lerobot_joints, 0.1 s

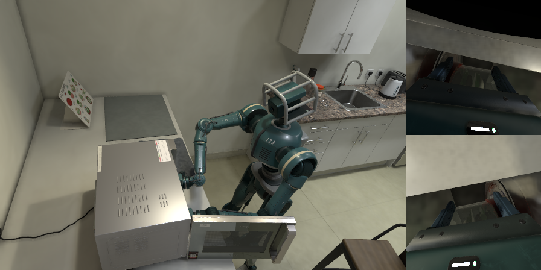R joints 88 1 -124 74 8 -78 -151, 666 -18 1049, 98 -15 -11, -12 -5 -99, 88. L joints 25 10 -10 87 9 -27 92, 687 202 1047, 98 -14 -12, 11 -6 99, 89. Torso joints 481. Base. Camera 900 859 2056, -36 -72 -59, -92 37 11
{"right_j1.pos": 88.3, "right_j2.pos": 1.0, "right_j3.pos": -124.4, "right_j4.pos": 74.0, "right_j5.pos": 8.3, "right_j6.pos": -77.9, "right_j7.pos": -151.1, "right_grip.pos": 80, "left_j1.pos": 25.1, "left_j2.pos": 9.6, "left_j3.pos": -10.3, "left_j4.pos": 87.2, "left_j5.pos": 8.8, "left_j6.pos": -27.3, "left_j7.pos": 92.1, "left_grip.pos": 81, "t1.pos": 481.3, "forward.pos": 0.0, "left.pos": 0.0, "turn_left.pos": 0.0}

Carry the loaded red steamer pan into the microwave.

{"right_j1.pos": 86.9, "right_j2.pos": -1.7, "right_j3.pos": -123.4, "right_j4.pos": 65.0, "right_j5.pos": 7.2, "right_j6.pos": -69.8, "right_j7.pos": -151.0, "right_grip.pos": 80, "left_j1.pos": 31.4, "left_j2.pos": 7.9, "left_j3.pos": -12.3, "left_j4.pos": 78.3, "left_j5.pos": 11.5, "left_j6.pos": -23.7, "left_j7.pos": 91.4, "left_grip.pos": 80, "t1.pos": 481.7, "forward.pos": -0.1, "left.pos": -0.1, "turn_left.pos": 0.0}
